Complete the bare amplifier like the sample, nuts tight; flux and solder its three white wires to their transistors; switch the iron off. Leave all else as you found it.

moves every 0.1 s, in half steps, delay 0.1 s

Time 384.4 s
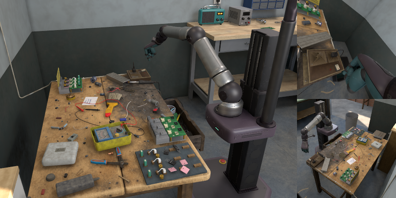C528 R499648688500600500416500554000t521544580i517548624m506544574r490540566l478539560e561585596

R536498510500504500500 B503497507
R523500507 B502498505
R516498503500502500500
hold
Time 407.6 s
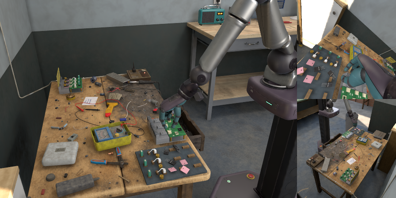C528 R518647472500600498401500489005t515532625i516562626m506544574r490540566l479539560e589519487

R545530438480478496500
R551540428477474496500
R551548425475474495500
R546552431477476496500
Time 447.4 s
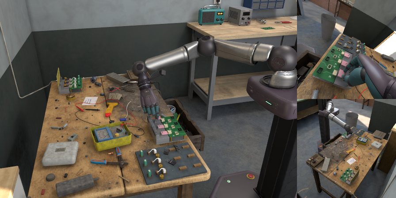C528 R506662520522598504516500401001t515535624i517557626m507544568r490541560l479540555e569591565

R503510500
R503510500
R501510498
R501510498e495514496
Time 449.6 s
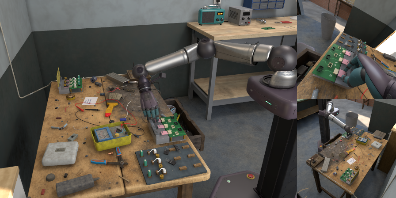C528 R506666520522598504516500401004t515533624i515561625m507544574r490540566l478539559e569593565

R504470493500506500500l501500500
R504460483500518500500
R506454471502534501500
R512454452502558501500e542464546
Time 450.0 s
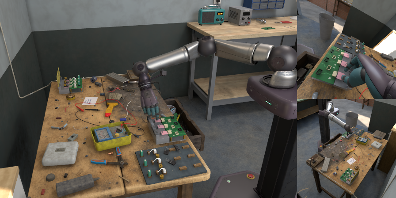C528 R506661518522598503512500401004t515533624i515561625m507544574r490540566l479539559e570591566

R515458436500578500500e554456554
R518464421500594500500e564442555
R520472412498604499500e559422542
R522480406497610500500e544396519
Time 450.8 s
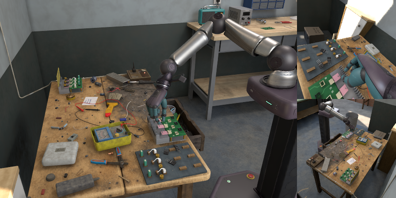C528 R510654494516598485424502435005t515533624i515561625m507544574r490540566l479539559e582565573

R518504439497572500500
R514498446497568503500
R509494452497564503500e485388246
R506496456499562504500e499424260
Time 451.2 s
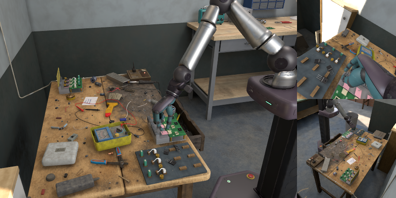C528 R514656484510597479405503468005t515533624i515561625m507544574r490540566l479539559e575537542

R505502454502564504500e509458277
R507510451503568503500e518480282
R510518448503568503500e526500288
R512528449503564500500e528518303
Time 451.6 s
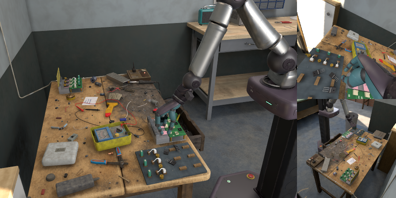C528 R514657475500597477400502506005t515533624i515561625m507544574r490540566l479539559e577527499

R511536459502552501500e524532334
R508538472502534501500e512536381
R506536484502520501500e500534426
R504530493e491526464
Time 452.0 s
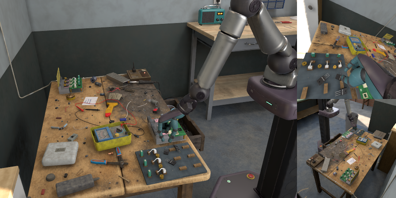C528 R515661469494597478404501528005t515533624i515561625m507544574r490540566l479539559e579530481

R503522500e490518484
hold
hold
hold
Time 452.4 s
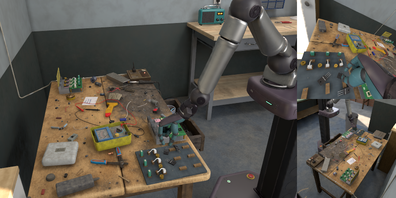C528 R515665469494597478405501531005t515533624i515561625m507544574r490540566l479539559e578533476

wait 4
R502500504
hold
hold
R500498503
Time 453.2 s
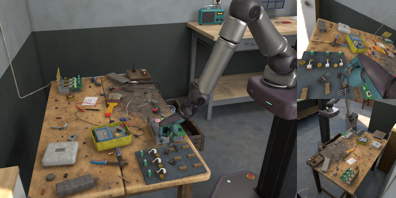C528 R515665469494597478405501531005t515533624i515561625m507544574r490540566l479539559e578533476

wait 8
R501504498500498500500
R500512494500496500500
R498522487500494500500
R496530486500492500500
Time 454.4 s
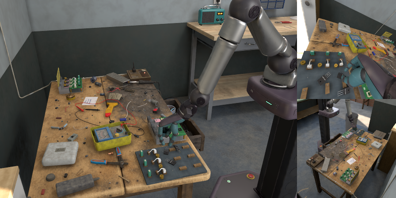C528 R515666469494597478405501530005t515533624i515561625m507544574r490540566l479539559e578534477

R496532489
R498530493
R500522497
R500516500
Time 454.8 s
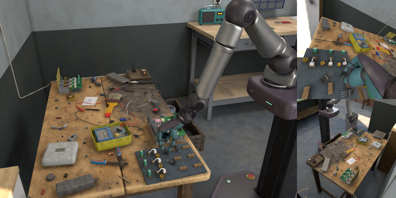C528 R514670467495598478404501527005t515533624i515561625m507544574r490540566l479539559e574538476

R502508501
hold
hold
hold
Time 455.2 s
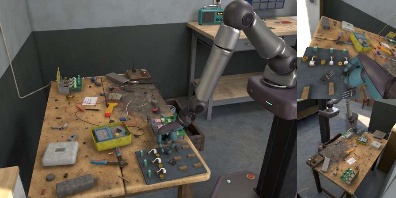C528 R514673466495598478404501527004t515533624i515561625m507544574r490540566l479539559e573539476

hold
hold
R502500501
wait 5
Rt500504500i501495500
hold
Rt500505500i501494500
Rt500505500i500500499
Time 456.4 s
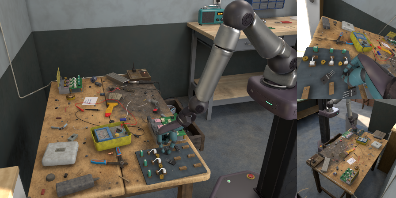C528 R514673466495597478404501527001t515535625i516558626m507544574r490540566l479539559e573539476

Rt500505500
Rt500505500
Rt500502499i500499500
Rt500506498i501494499m500499498r500500499l500500499
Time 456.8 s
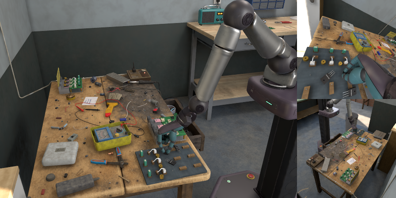C528 R515672466495597478404501527000t515539625i516558625m507544575r490540566l479539559e573539476

R500500503t500510496i501490497m500500497r500500497l500500497
Rt501511496i502489496m500500497
Rm500500497r500500497l501500497
Rm500500497r500500497
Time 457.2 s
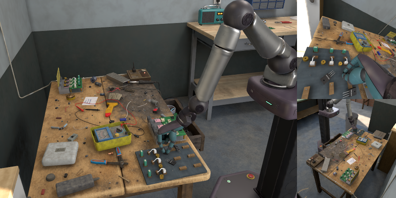C528 R514672466495597478404501527000t515539624i516557625m507544572r490540563l479539557e573539476

Rt500510497i501491497m500500497r500500497l501501498
Rt500506498i500494498m500500497r500500497l500500498
Rt500505498i500495498m500500497l500501498
Rt500506498i500494498m500500497r499501498
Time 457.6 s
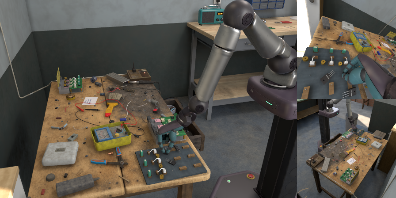C528 R514672466495597478404501527000t515539624i516557625m507544567r491540559l479540554e573539476

Rt500505499i500495499l500501499
R502498501i501495499r500502500
R502494501t500506498i501494498r500501500
R502486501t500508497i501493497
R502474501t500505498i500496498
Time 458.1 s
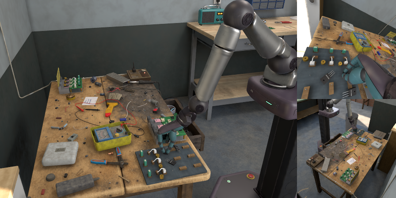C528 R514672466495598478404501527000t515539625i516556625m507544565r490542559l479541553e573539476

R500456506500502500500i501496499m500500501l500500501
R499440510500508500500
R499432520500520500500r500500501
R501430533500536500500
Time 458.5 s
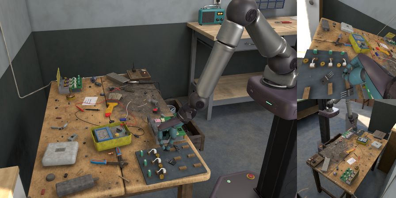C528 R514666467495598479404501529000t515540624i516557626m507544566r490542559l478541553e579533475

R502442544500552500500
R501458554500564500500i500494498
R499472557500570500500t501507498i501493498r500500499
R496480563499580502500t501508497i501492497m500500499r500501498l500500499e617650295
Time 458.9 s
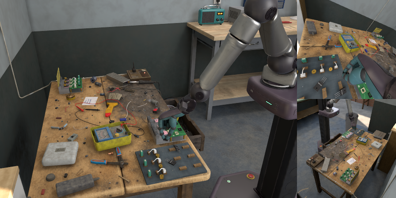C528 R515658474490598481415502553000t515539624i516557626m507544566r490542559l478541554e593535457

R493484567499588504500t501510497i501491497m500501498l500500498e608696308
R493490570500594506500i501489496r500501498l500501498e580712350
R493498570502594504500t502511496i502489496m500501498e542702402
R495508564503582503500r500500499
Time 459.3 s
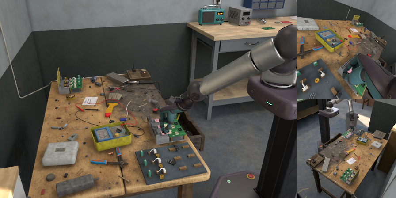C528 R514657483483598485442503581000t514539624i516557625m507545565r490543557l478541552e604556435

R497514556502568501500
R500516540502548501500
R501514527500530500500t502508497i501493497m500500499r499501499
R501510514t501505498i500495498m500499500
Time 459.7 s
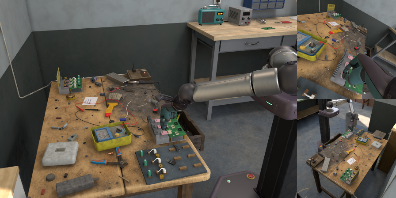C528 R513659493478597494480501598000t514539624i517557626m507545563r490543557l478542551e605579428

Rt501505499m500499502r500499501l501499501
Rr500499502l501499502
Rm500500502r500499502
hold
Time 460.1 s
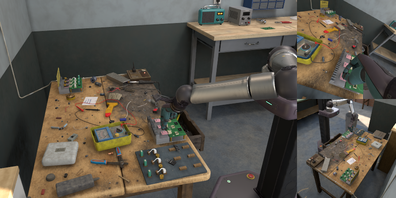C528 R513660494478597495484501599000t515539624i516557625m507544565r490542557l478541552e604580428

hold
hold
Rm500500501r500500501l500500501
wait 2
R502502501500502500500
R500506500498506499500
hold
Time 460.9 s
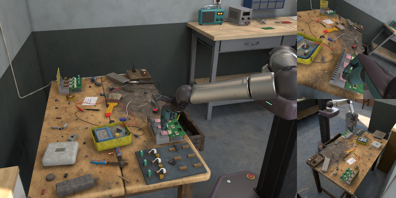C528 R513660494478598495485501599000t515539625i516557625m507544566r490542559l478541554e604580428

hold
hold
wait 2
R500502503
R500504503
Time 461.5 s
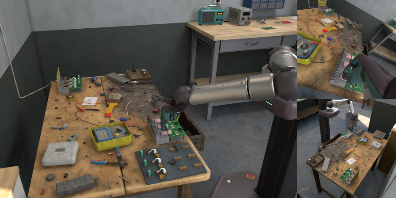C528 R512661493479598495487502599000t515539625i516557625m507544566r490542559l478541554e603581429

R500508503
R502510501
R502512501
R502512501
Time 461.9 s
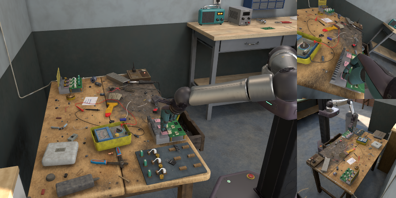C528 R512663493479598495487502599000t515539625i516557625m507544566r490542559l478541554e603582429

R502512501
R500512503
R500510503
hold
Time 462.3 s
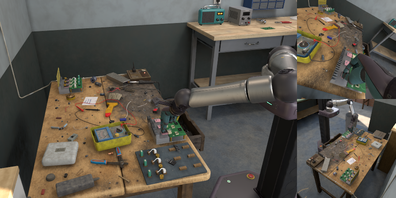C528 R512664493479598495487502599000t514539625i516557625m507544566r490542559l478541554e603583429

hold
R502500501
hold
hold
R502498501t501504499i500496499m499499501
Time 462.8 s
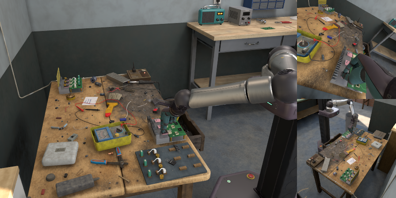C528 R512665493479598495487502599000t514539625i516557625m507544566r490542559l478541554e602583429

R500496503t501500499i500499499m499499503r500500502l500500502
Rt501495500i500503500m500499505r500501503
Rt501493500i500504500m500501504r500498506l501498504
Rm500501504r500498504
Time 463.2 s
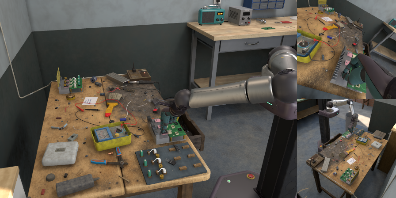C528 R512665493479598495487502599000t515537624i516558625m506543570r490542562l478541556e602583429

Rt500497500m500500502r500498503l501499503
Rm500500502
hold
Rt500502500m500500501
R502496501t500501500
R502492501
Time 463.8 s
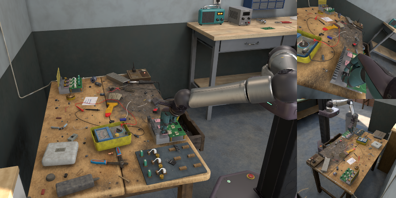C528 R512664494479598495487502599004t515534624i516561625m506544574r490540566l479539560e602583429

R503484500501498498500
R504476501503494500500
R508468497506482500500
R511464493509466502500
